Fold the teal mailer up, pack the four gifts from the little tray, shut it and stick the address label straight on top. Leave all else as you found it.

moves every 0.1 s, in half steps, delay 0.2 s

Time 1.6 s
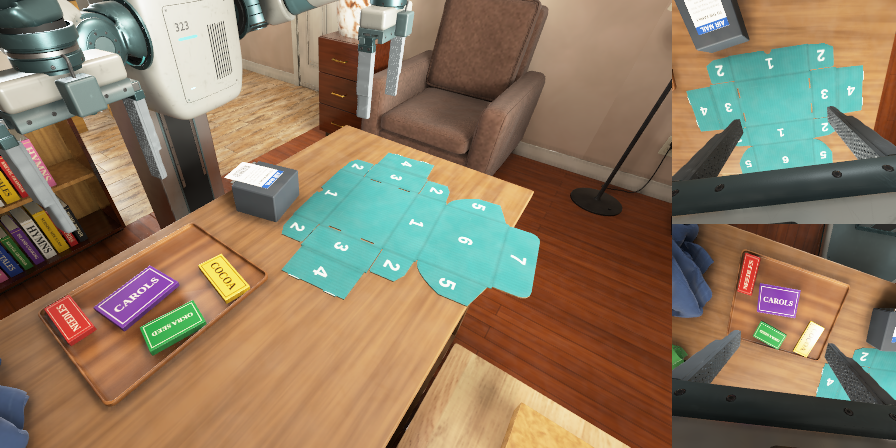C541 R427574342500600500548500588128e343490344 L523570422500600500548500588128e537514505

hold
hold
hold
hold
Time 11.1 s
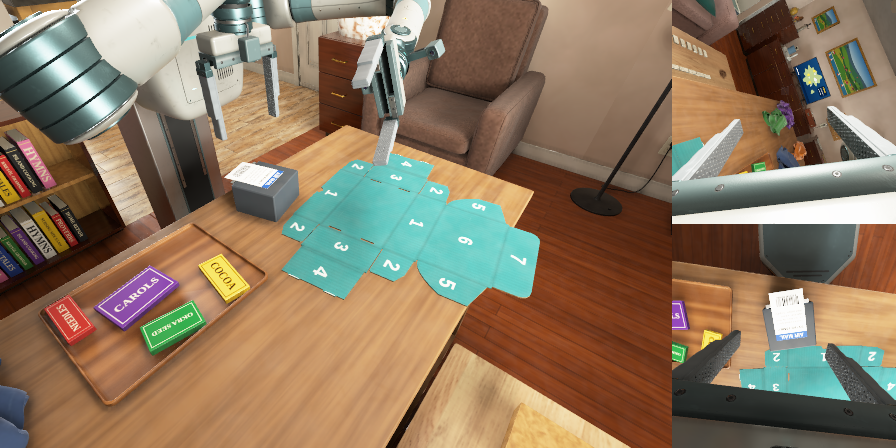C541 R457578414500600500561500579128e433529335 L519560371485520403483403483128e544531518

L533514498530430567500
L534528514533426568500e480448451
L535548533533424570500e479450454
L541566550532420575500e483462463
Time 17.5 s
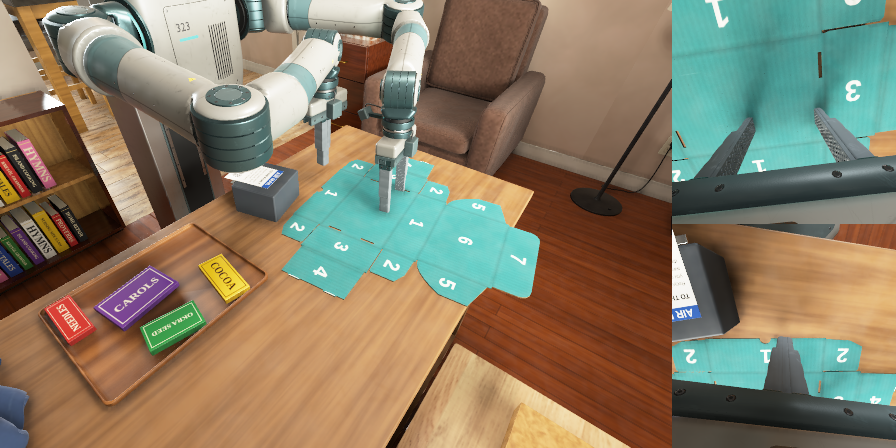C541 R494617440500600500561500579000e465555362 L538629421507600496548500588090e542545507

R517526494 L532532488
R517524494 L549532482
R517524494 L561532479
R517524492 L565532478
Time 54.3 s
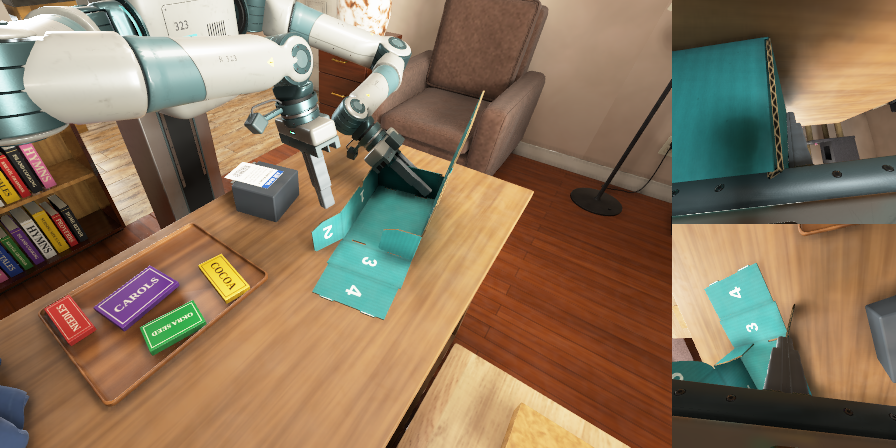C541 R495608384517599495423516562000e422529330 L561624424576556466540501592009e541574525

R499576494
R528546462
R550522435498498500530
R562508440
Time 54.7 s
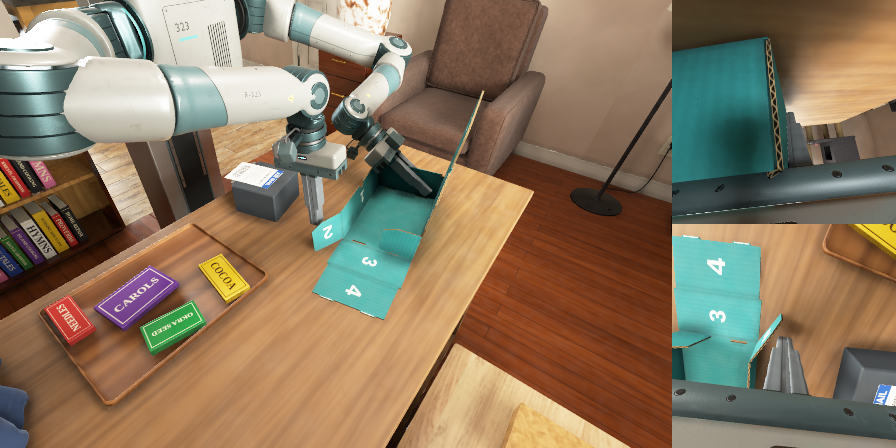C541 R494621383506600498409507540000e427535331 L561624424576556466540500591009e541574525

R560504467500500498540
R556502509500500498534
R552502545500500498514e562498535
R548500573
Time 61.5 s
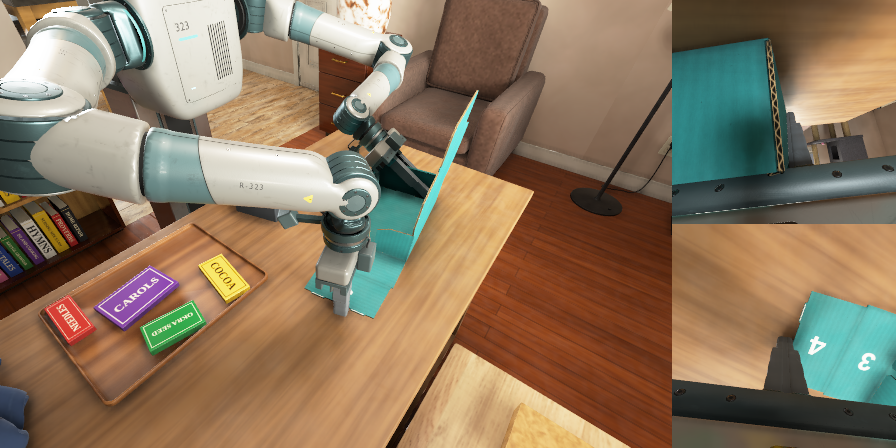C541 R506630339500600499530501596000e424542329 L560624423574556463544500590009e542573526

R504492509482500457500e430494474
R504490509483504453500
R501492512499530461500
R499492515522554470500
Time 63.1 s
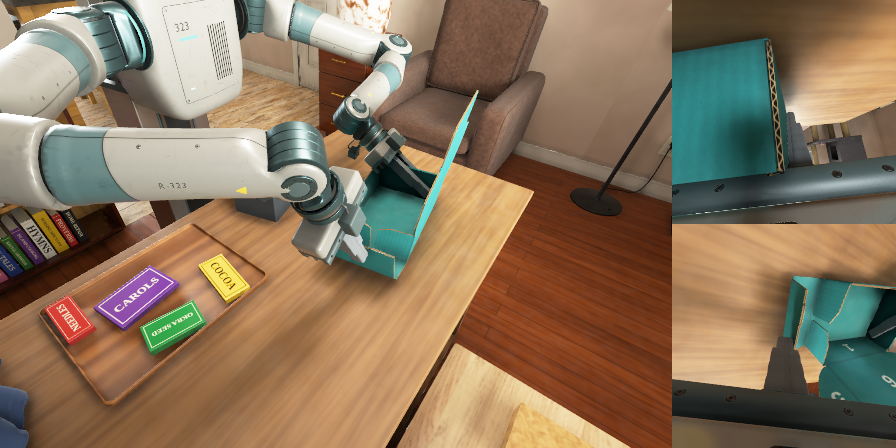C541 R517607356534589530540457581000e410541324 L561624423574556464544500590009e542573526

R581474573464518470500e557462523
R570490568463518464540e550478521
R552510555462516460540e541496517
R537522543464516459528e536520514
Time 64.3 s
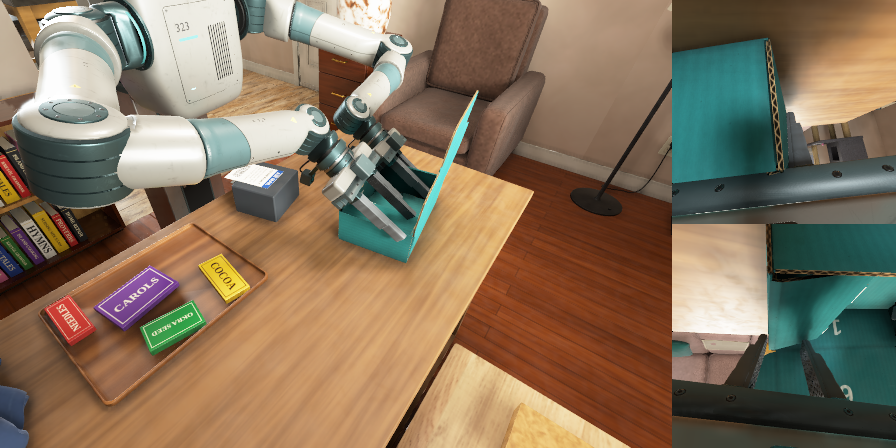C541 R537613374575560473544485588037e431551333 L561624423574557464544500590009e542573525

R493554487479500507500
R493538487484498510494
R493522487490498509500
R493520487496498509490
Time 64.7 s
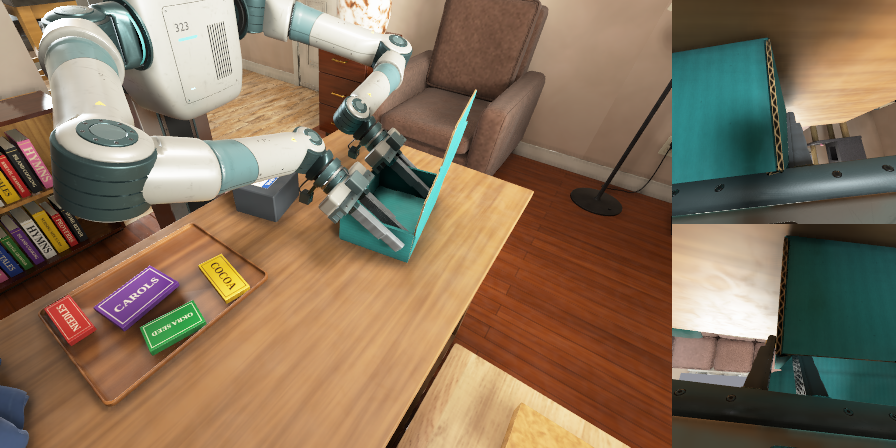C541 R537620373575555465544496590024e434555335 L561624423574557464544500590009e542573525

R495518489498500507490
R495514489498500507490
R496514491
hold
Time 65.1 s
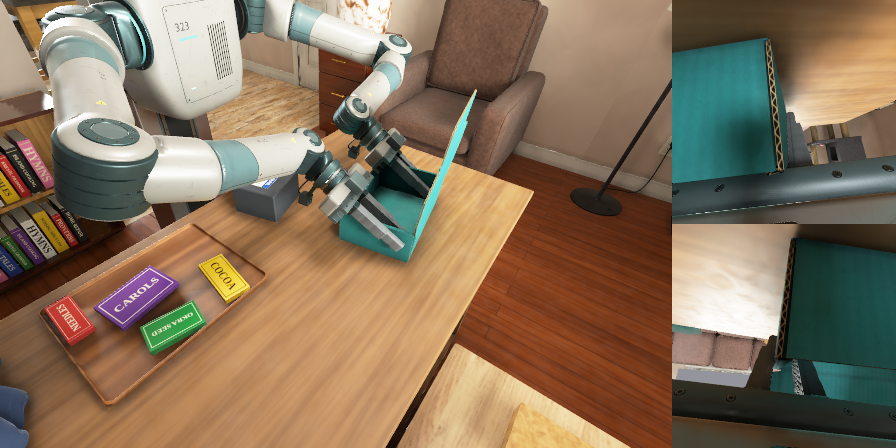C541 R536620373576555465543497590022e434555335 L561624423574557464544500590009e542573525

hold
hold
hold
R496514491498502507513
hold
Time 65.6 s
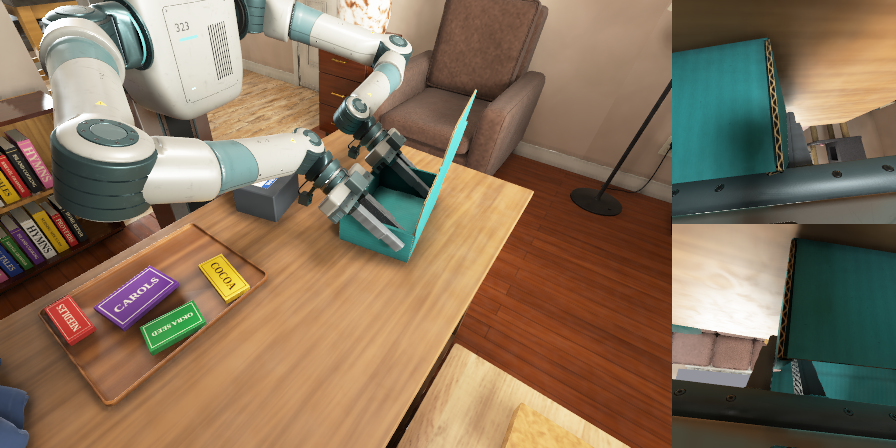C541 R536620373576555465543497590021e434555335 L561624423574557464544500590009e542573525

hold
hold
R500502498499500504500 L504510501
R501508504499500504500
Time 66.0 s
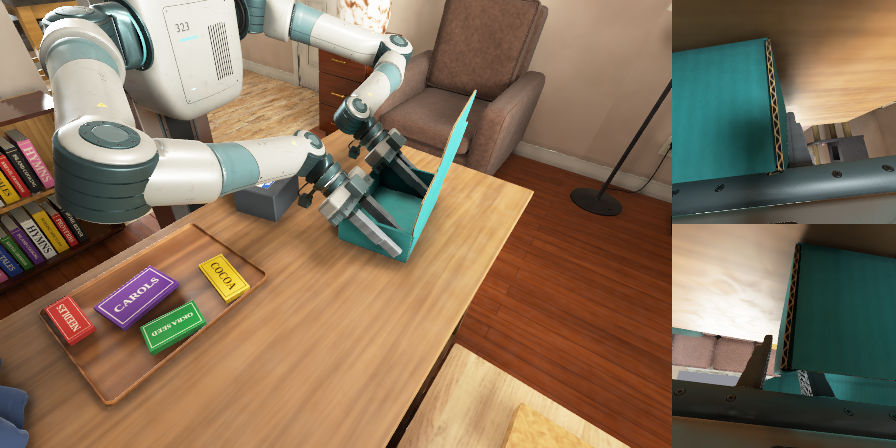C541 R536622372574557464544499590035e434556335 L561624423574557463545500589009e542573526

R501512504501500504493
R500512498e507496504
R496506493500500502487e500494500
R496502491
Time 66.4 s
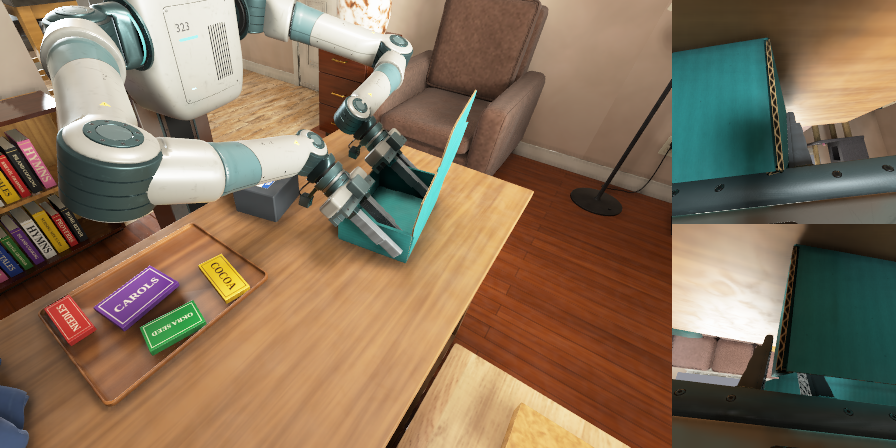C541 R536623373573558465544499590026e435555336 L561624423573557463545501589009e542573526

R496500493499502502490
R496498493497502503490
R497498497497500503490
R500498498496500501491
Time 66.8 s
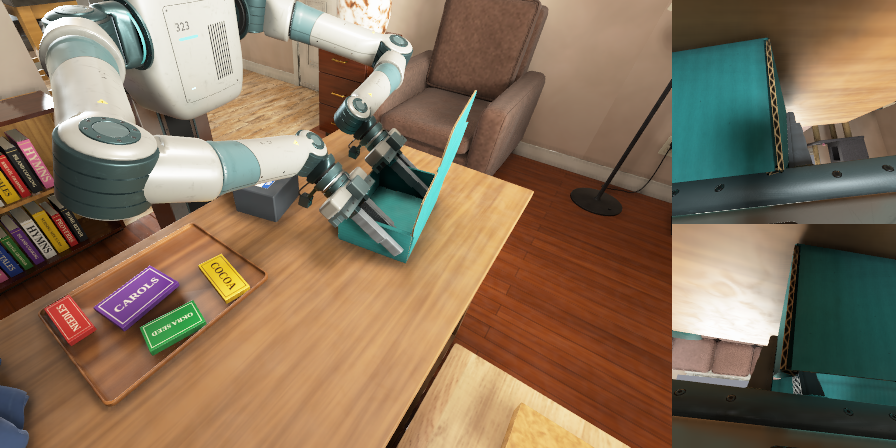C541 R536622372573559465544498590016e434554335 L561624423573557463545501589009e542573526

R500500500496500501493
R500500502498500500494
R501500504498498500495
R501500504500498500500
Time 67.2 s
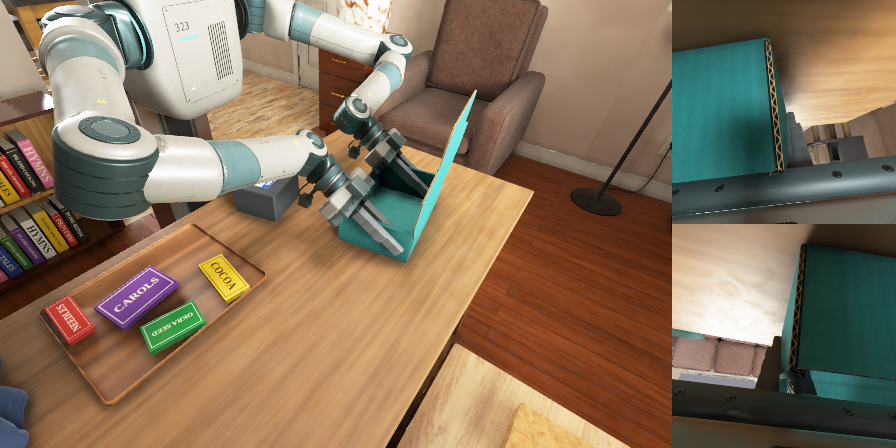C541 R536622371572559464545500589009e434554335 L561624423574557463544500590009e542573526

hold
L504508501493498487510
R499504504499498494500 L504502499493498487507
R499508504496500491500 L504494501495498487511
R499514504494500485500 L502480501
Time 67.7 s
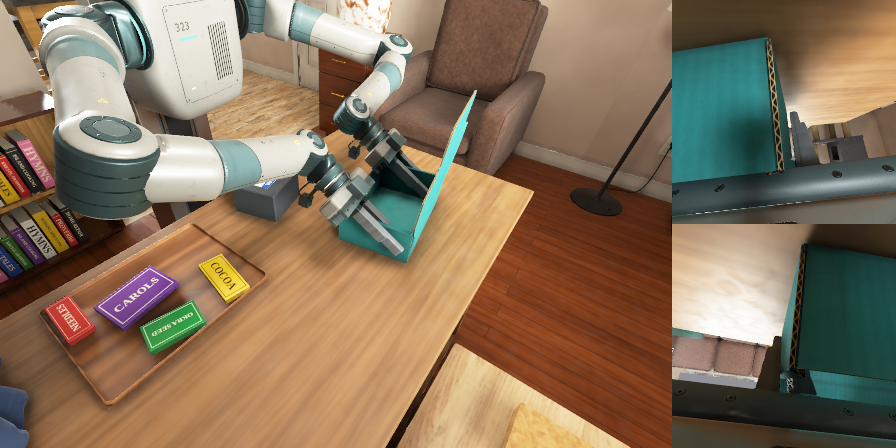C541 R536622371572559464545500589009e435554335 L561624423574556463544501590016e542573526

R497520505492500483508 L497462505
R497524505 L489428507e508470498
R497528503495500487500 L483396514499502494490e514444509
R497526503496500491500 L485382532507520504500e519410555
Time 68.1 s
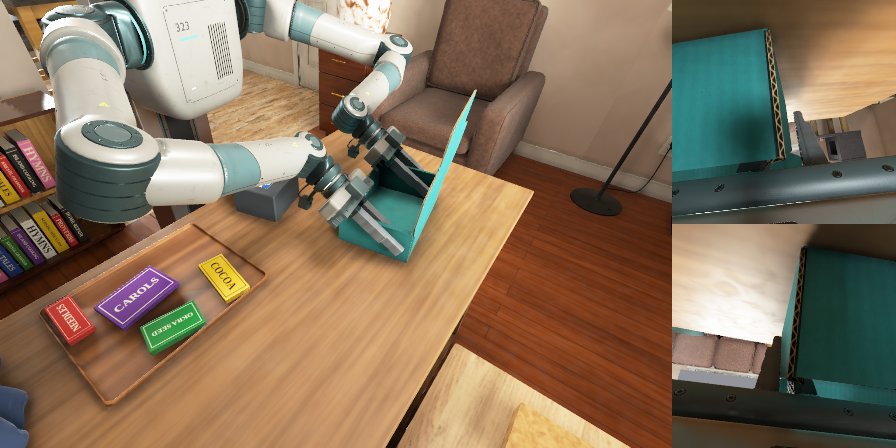C541 R536623371575554463544500590010e434557335 L560619423576553463544500590030e542572526

R497530503495500489500 L494390553518540514493e519386613
R497536503 L506416568528560522500
R496544499492502485500e500550508 L515442579533570527496
R496548499e500548508 L519462572529574528500e477396660
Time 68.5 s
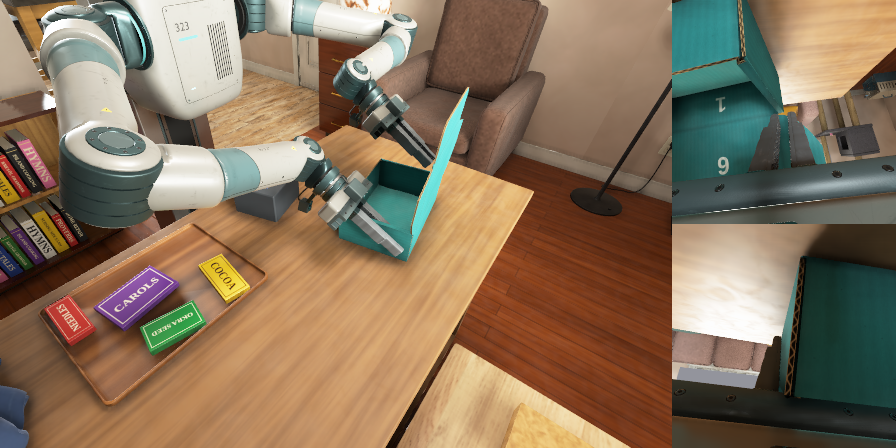C541 R536624372575555464544500590010e434558336 L559601432563562453563495577008e545555540

Re498552509 L524474556522570524500e471414626
L527480543515566521500
L530482530510562518500
L534486514503560514500
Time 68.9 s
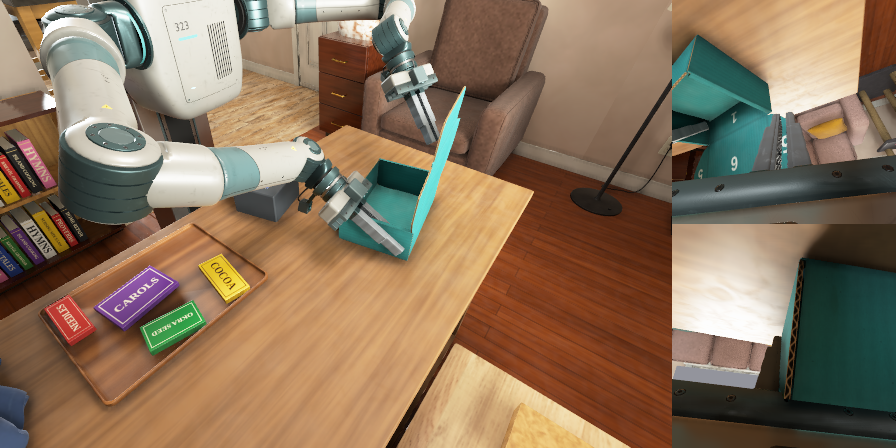C541 R536624373576554465542500591009e434557336 L563597442532576444589496546008e542540562

L539492499498560511503
L543498490494560508503e505538488
R492544492e498558509 L546500487492560508489e511568471
R492536492495506487500e499546506 L548500484489564507500e514588445
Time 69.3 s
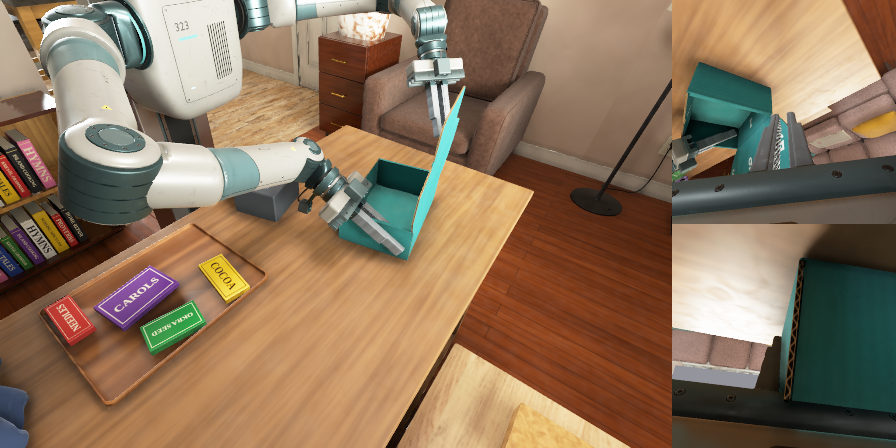C541 R537624373576554465542500591009e434557336 L570596442507577437599502514000e540540566

R492528492495506489500 L548502484490568509500e519594415
R492522492 L544502477489566507500
R494518491493506489500 L539502458489556507500
R494514493 L535500438491548504500
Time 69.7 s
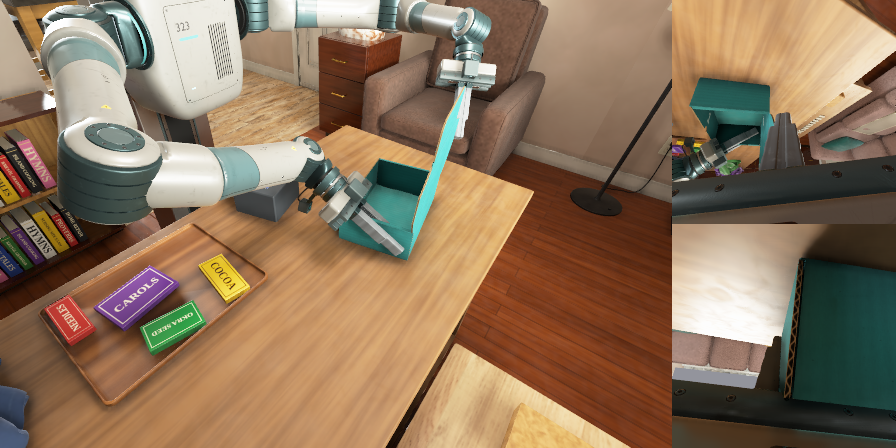C541 R536624373576555465542500591010e434557335 L577596440482574435598507481000e543553555

R496510493496504491490 L522500427493538504500
R497510495 L492500424496524501500
L462498437500512500515
L439494476e499504513
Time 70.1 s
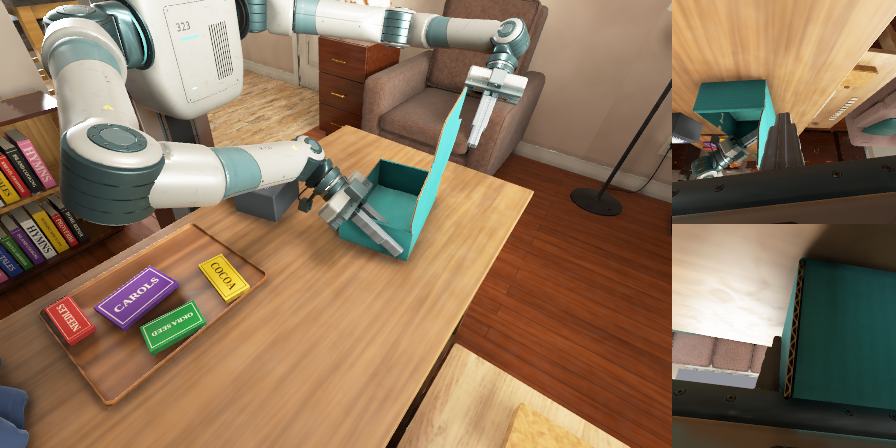C541 R536624372575556464544499590009e434557336 L581596428464570438590509457000e545556532

L428494509501500498540e499504558
L437496511500500498530e498506554
L449496494500500500520e499500523
L458498469
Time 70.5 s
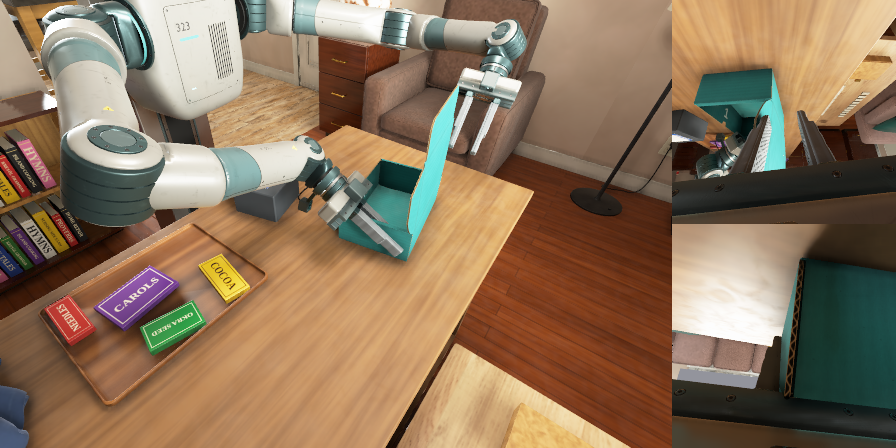C541 R536624373576555465543499590009e434557335 L571595428465571439590507457058e545556537

L459498450500500502496
L458500438
L463500433500500500488
L473500430
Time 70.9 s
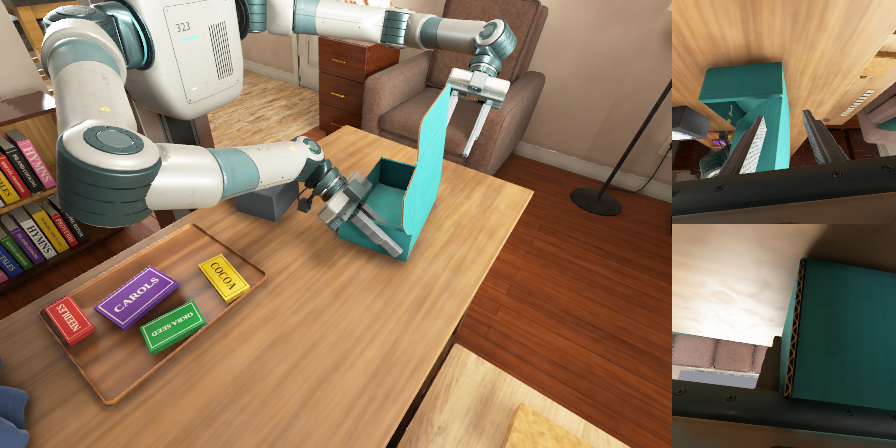C541 R536624372575556464545499589009e434557335 L565595422464571439590508456056e545556535

L483500430498500500464
L492500442
L496500458498498500484
L494500475
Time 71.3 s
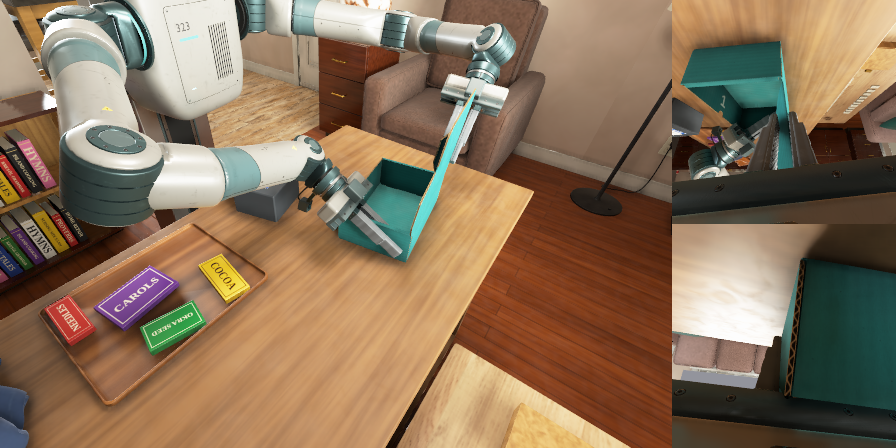C541 R535624371574556463546499589009e434557335 L562595411463570440589509455008e545557526

L493502479
L490504484
L492504485498494499533
L497504486
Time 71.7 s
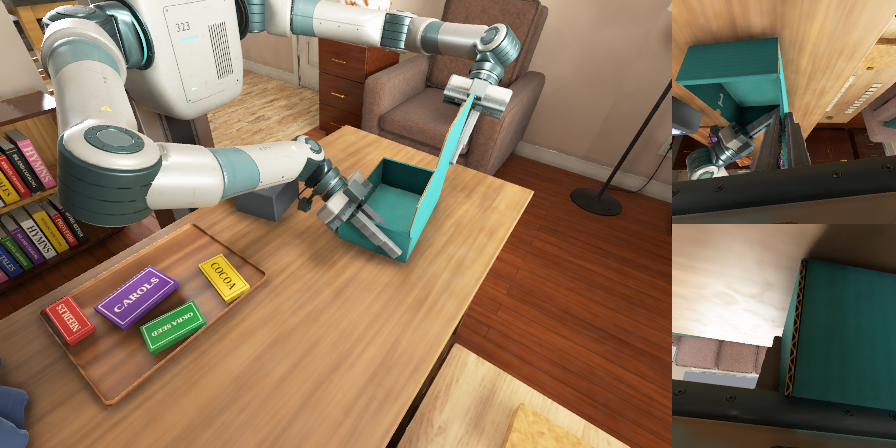C541 R535624371574556463546498589009e434557335 L562595411462571440589509454007e545556524

L504504499498494500540
L508498533498496500520e502498534
L509498564498498500506
L523498589
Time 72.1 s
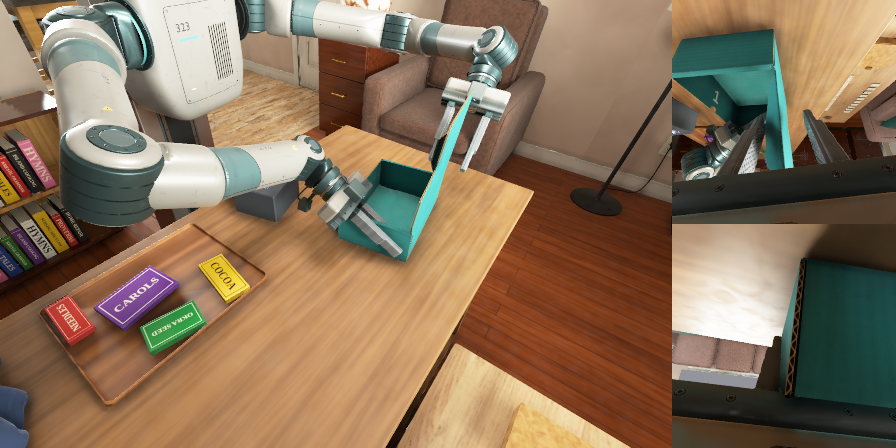C541 R536624372574556463545500589009e435557336 L562596411464570439590508456065e545557525

L532498591500500500500
L528498565
L514498534
hold
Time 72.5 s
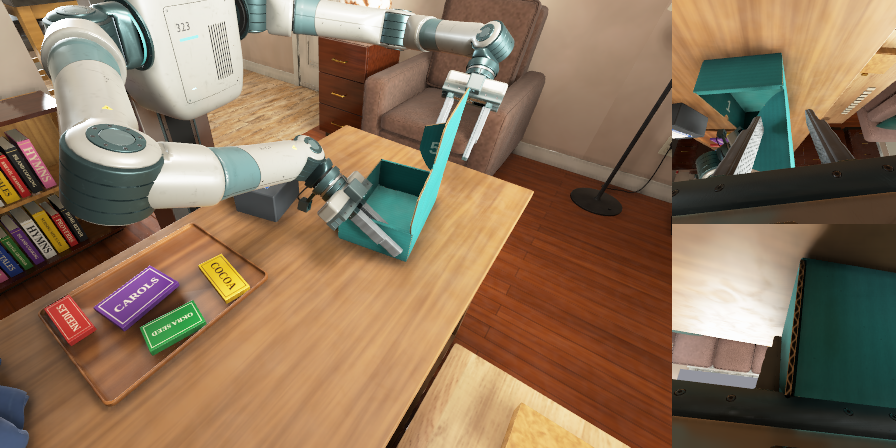C541 R536624372574556464544500590009e434557335 L566595424464570438590508457065e545557537

hold
hold
hold
hold
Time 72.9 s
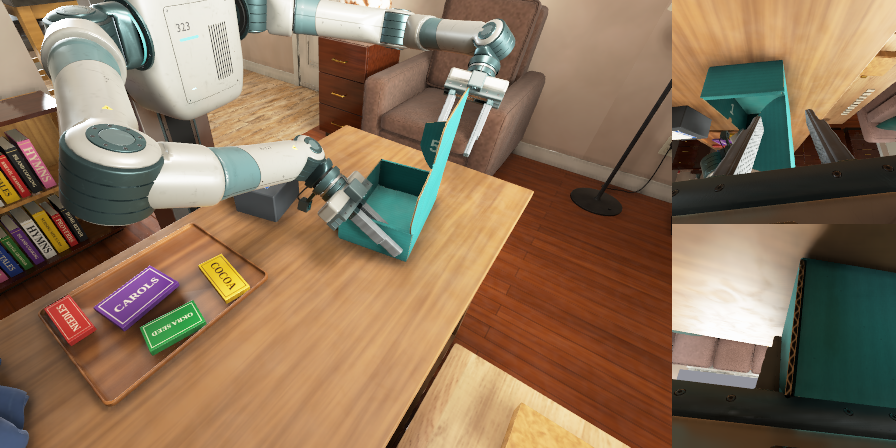C541 R536624372574556464544500590009e434557335 L567595425464570439590508456065e545557538

L498500500
L496498501
hold
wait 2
R498502500495500489510 L469512509520500487514
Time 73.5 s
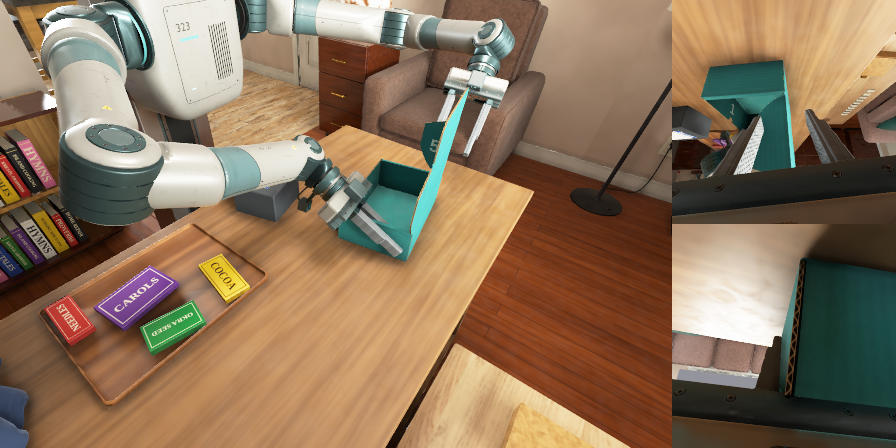C541 R536624372574556464544500590009e434557335 L566595425464570439590508456065e545557538

R494492501495500489521 L439522519541502474529e504444499
R490478502e494516499 L414528527555502462500e505420488
R486460503e495492497 L409532532560502459525
R483426508e494466493 L423550531551502465500
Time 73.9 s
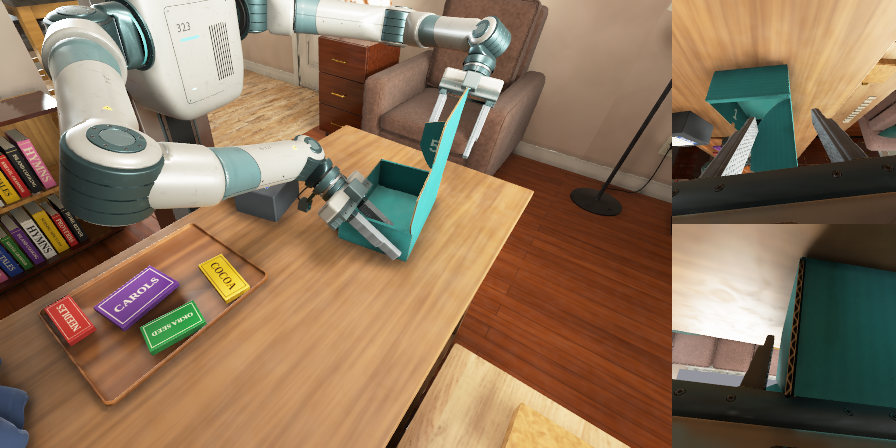C541 R535624372575555464544500590030e434557335 L561598427470580449590506457094e545550538

R473396508497498497506e487438489 L444566524539502472500
R441390504496488507500e452418470 L467568516523502484500
R405398492492476518508e404404453 L483554508513502493500
R365430477489460531500e347400438 L493538504
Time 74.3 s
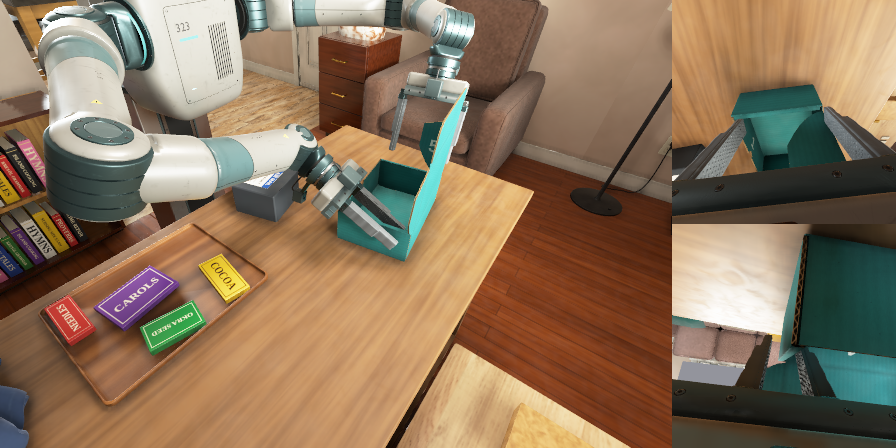C541 R531610373577553464542501591036e430549333 L548608432488596474590500457119e546543533

R337462465485448543509e309408441 L494526501
R323488458484440547500e285422453 L496524501
R321500456487438548509
R324504460487440548500 L497524503
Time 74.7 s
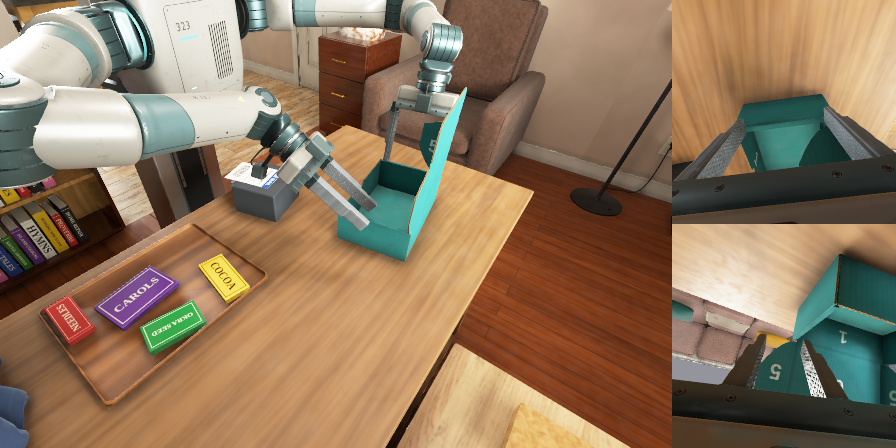C541 R510601369573564476521513597053e403533323 L548611432488596476590500457119e546544532

R328508461489442548509
R333510462488444546500
R334512461488444546500
R332514460488442546509
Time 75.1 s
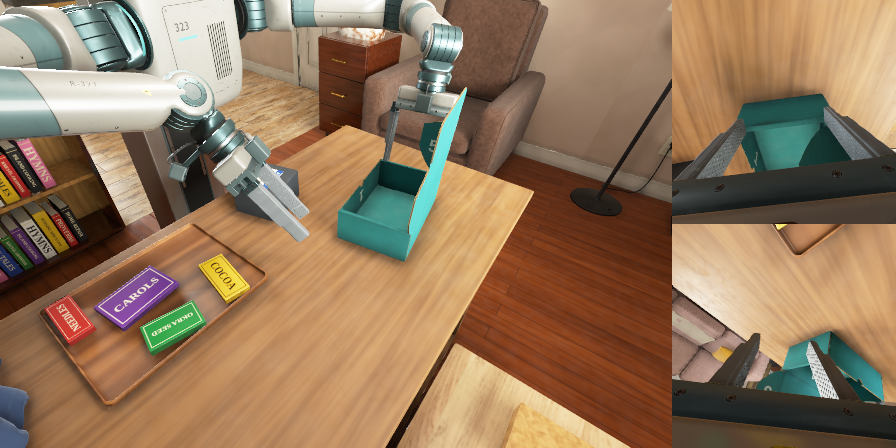C541 R478602361556582494479522595071e369529322 L548611432488596476590500457119e546544532

R323514456487440548500
R314516452487438550509
R307520449486436553500
R311534449486438553507
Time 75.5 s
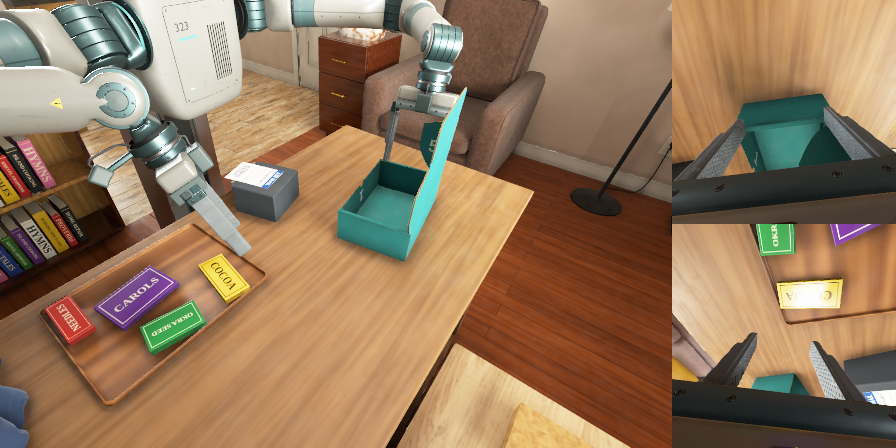C541 R453604354537593501449520583089e346538327 L548611432488596476590500457119e546544532

R319560449487442550500
R350570456488452544500
R401556472492468529500
R450528487
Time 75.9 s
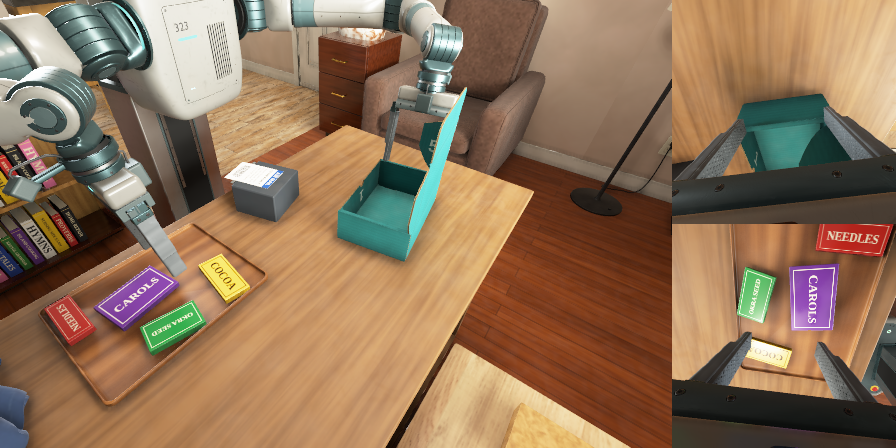C541 R420612345507600502418505557096e332548333 L548611432488596476590500457119e546544532

R483510496498494507500
hold
hold
R502526500
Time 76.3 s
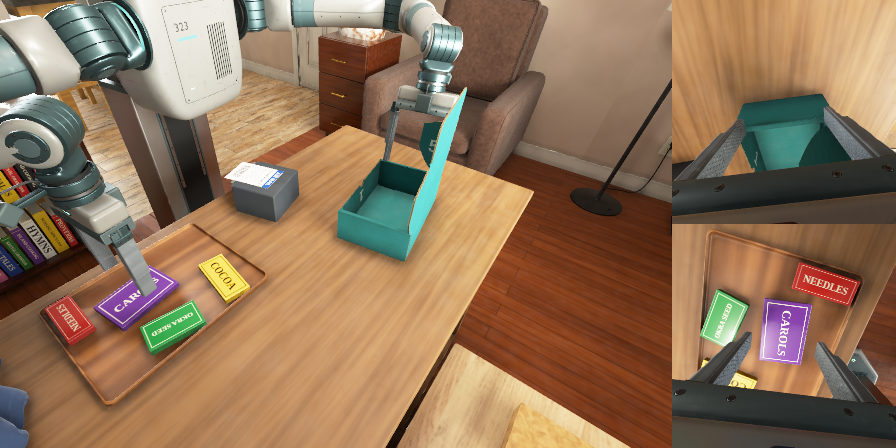C541 R414616344501600500414501551096e329550334 L548611432488596476590500457119e546544532

R502552500500498500500
R502564501
R500558502
R500540502
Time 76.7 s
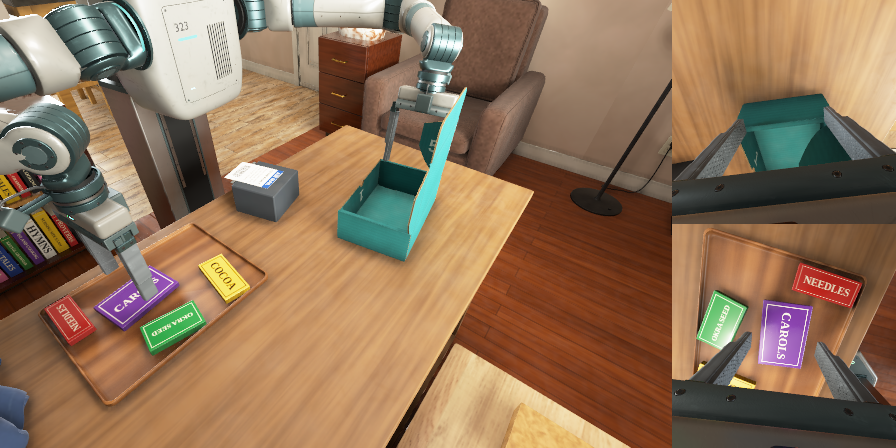C541 R414621343500600500413500550096e330550333 L548611432488596476590500457119e546544532

R500524502
hold
R500504500
hold
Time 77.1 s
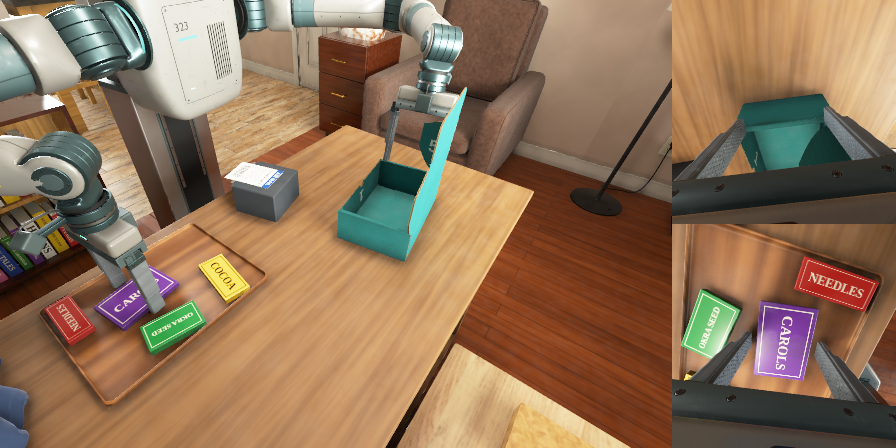C541 R414628343500600500413500550096e331550333 L548611432488596476590500457119e546544532

R500500502500500500497
R500498502
R500498502500500500497
hold
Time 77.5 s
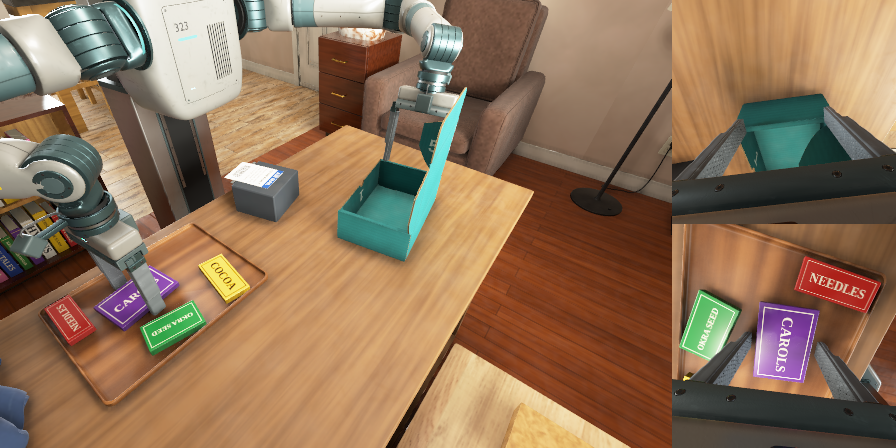C541 R414629343500600500413500550093e330550333 L548611432488596476590500457119e546544532

R500498502500500500497
hold
R502498501500500500497
hold
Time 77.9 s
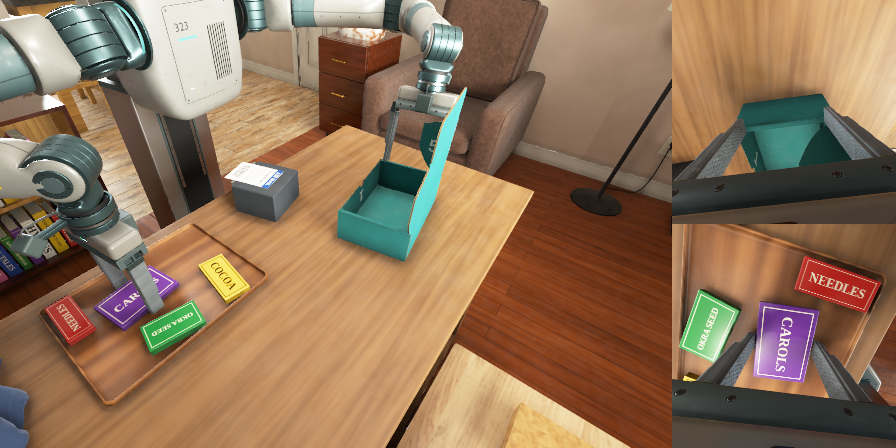C541 R414628343500600500413500550087e330550333 L548611432488596476590500457119e546544532

R500498500500500500497
hold
R500498502500500500497
R500498502
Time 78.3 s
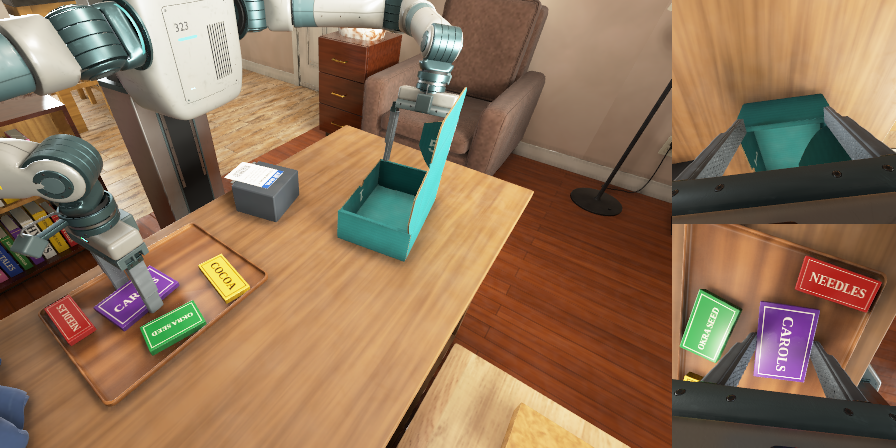C541 R414628343501600500413500550081e330550333 L548611432488596476590500457119e546544532

hold
hold
R514444507500502500500
R531394517500506500500
R566370534498512500500
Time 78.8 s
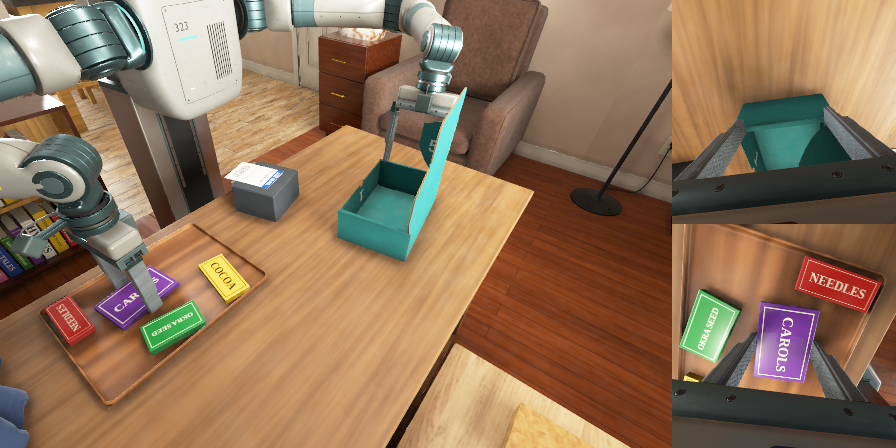C541 R414628343500600500413500550080e331549333 L548611432488596476590500457119e546544532

R595382551499520502500
R624418565500532502500
R643452575500542502500
R655478580500550500500
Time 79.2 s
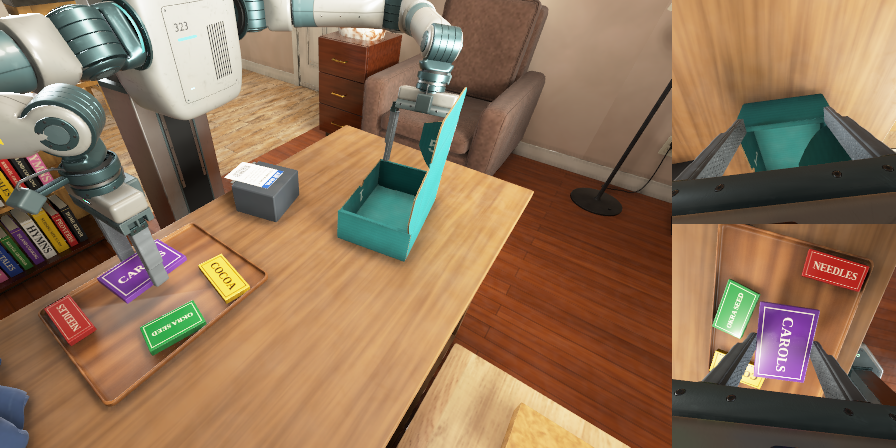C541 R428608350500600500419500559080e347538326 L548611432488596476590500457119e546544532

R658490584500552500500e706420486
R660494585501554498500e705432505
R660496585501554498500e703442522
R662496583501556498500e696454535
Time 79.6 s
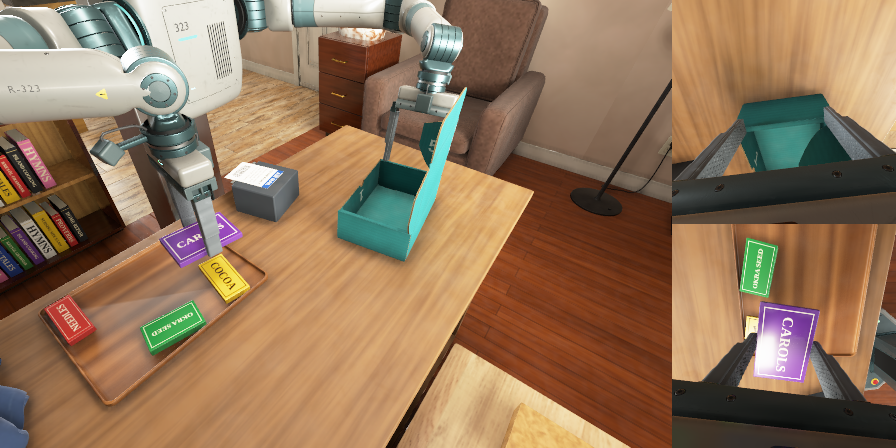C541 R450605361499600499436500577080e381524322 L548611432488596476590500457119e546544532

R660496583501556498500e689462549
R662496583500560498500
R662496583500564498500
R662498583500568498500
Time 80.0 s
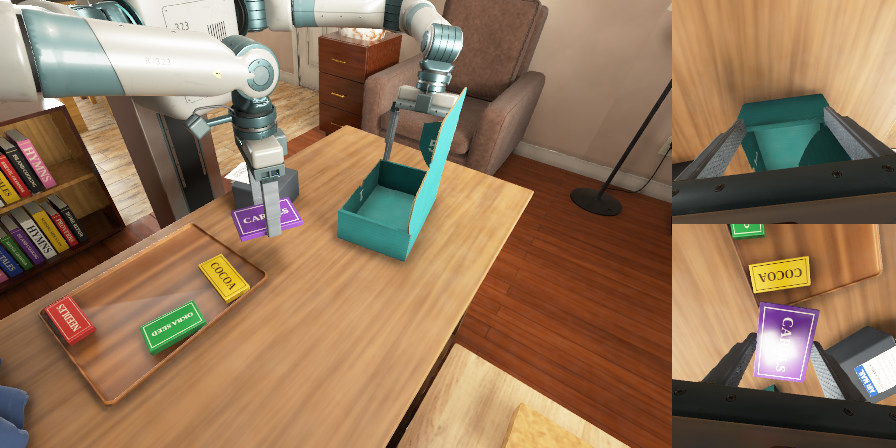C541 R477604374499600500464500593080e413517329 L548611432488596476590500457119e546544532

R661500581501570498500e654494586
R661502579501570498500e646498595
R662504576499570496500
R658518575499566496500
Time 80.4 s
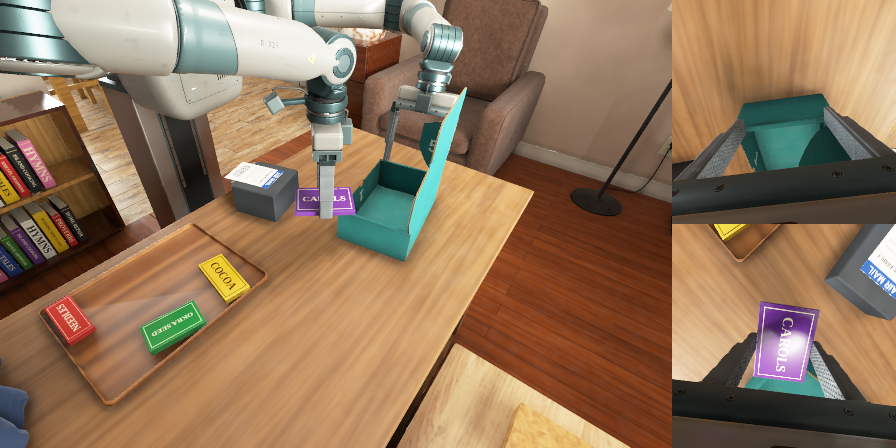C541 R503604388499600500501500600080e440515343 L548611432488596476590500457119e546544533

R649540571499560496500
R614584557500544498500e599564587
R577620537500528498500e575580564
R539618517e543572535
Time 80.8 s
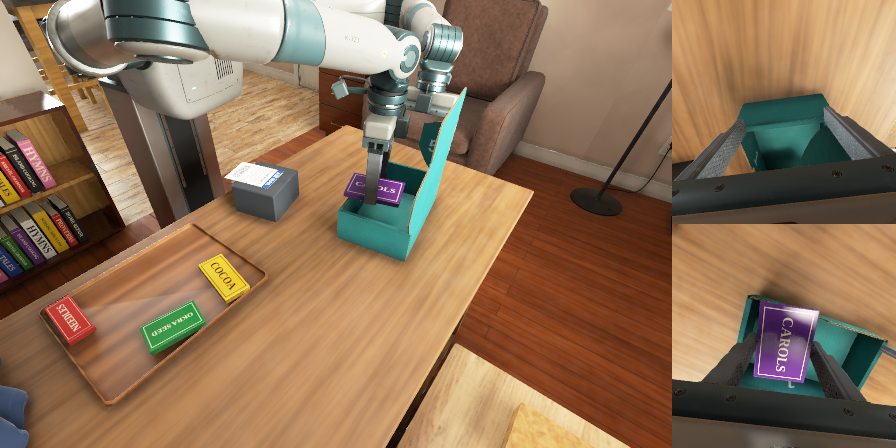C541 R529608400499600500537500593080e461520360 L548611432488596476590500457119e546544533

R517592504
R505558497
R501534496
R499518496
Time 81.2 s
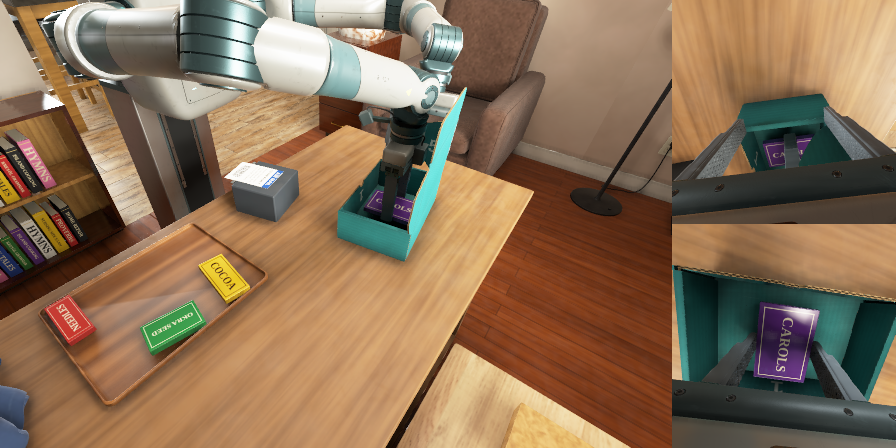C541 R536625404499600500545501589080e467530365 L548611432488596476590500457119e546544533

R499508496500500498514
hold
R500502498
hold
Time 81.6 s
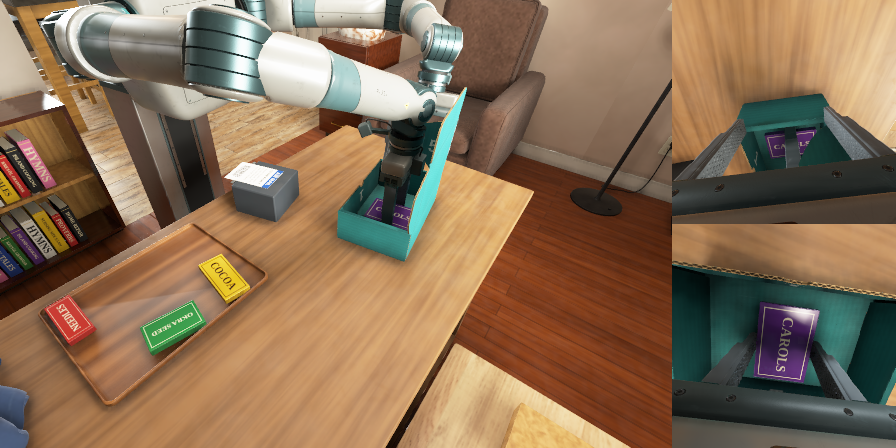C541 R536628404500600500545500589094e467531364 L548611432488596476590500457119e546544533

hold
hold
hold
hold
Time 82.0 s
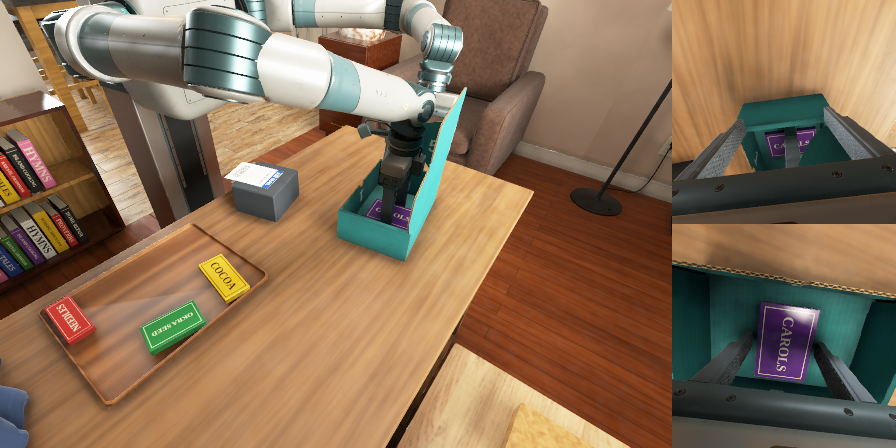C541 R536629404500600500545500589094e467531364 L548611432488596476590500457119e546544533

hold
R498500499
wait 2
R498478499
R498450499
R488400493e479440489
R467364481500502500500e461418474
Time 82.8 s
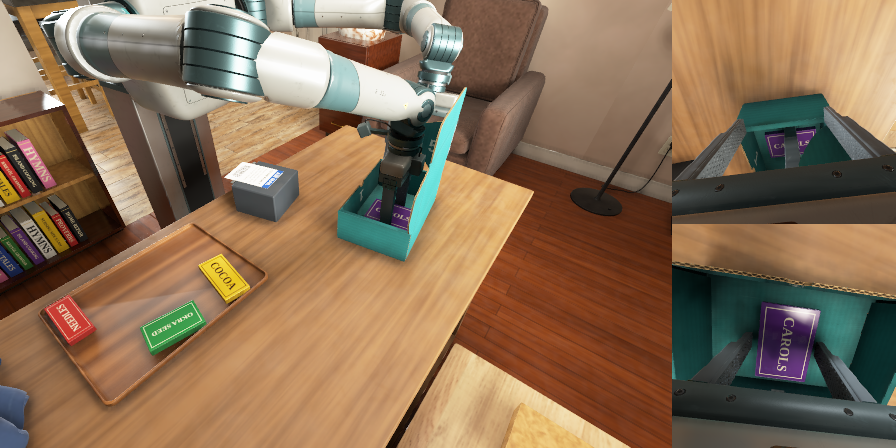C541 R536626404500600500545500589094e466530364 L548611432488596476590500457119e546544533

R424372457500506500500e426414442
R378410430500512502500e395430412
R345454412500516502500e370452393
R331480403500518502497e354472389
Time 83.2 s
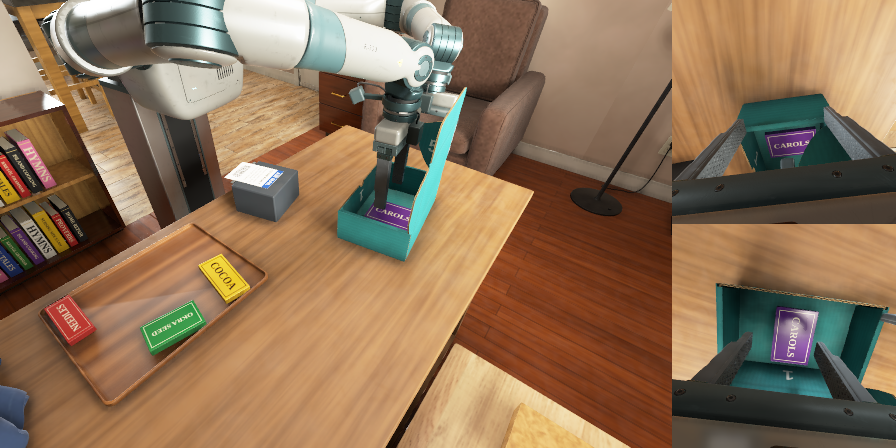C541 R523605396501600499548500588094e455516356 L548611432488596475590500457119e546544533

R324494402500520502500e343484394
R324500402500524502497e335496402
R322506403501528504500e327506412
R324508400501530504497e319518422
